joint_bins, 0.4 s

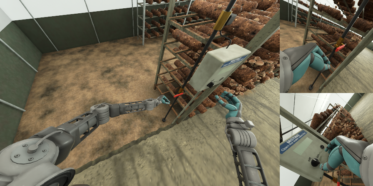R joints 40 30 -38 82 -151 9 -74, 748 -131 1046, 47 88 0, 88 -47 0, 50, tips 15 14 124, 21 79 125, 4 79 125, -12 80 122. L joints 40 25 -62 62 -5 -15 128, 714 113 757, 41 -72 -55, -87 -50 0, 0, tips 15 -38 125, 21 -50 126, 4 -51 126, -12 -52 122. Torso joints 332. Base. Camera 218 46 1487, 46 37 -81, 62 -78 0

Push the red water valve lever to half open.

129 128 127 127 129 127 128 133 128 128 128 128 128 128 128 128 128 128 128 128 137 116 125 107 132 134 125 0 129 113 122 127 137 124 128 132 126 128 128 128 128 128 128 128
